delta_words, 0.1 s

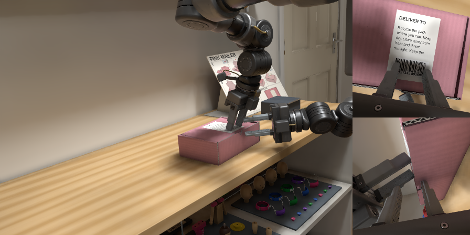R 191 304 979, -99 7 13, 7 100 -1, 33. L 155 302 1011, -27 92 28, 71 0 70, 39. Base. Camera 384, -2 25 97, 100 9 0

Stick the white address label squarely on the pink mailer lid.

R left 1 away 1 tipaway 0 close 1 L right 2 down 2 near 2 tipright 1 B500500500
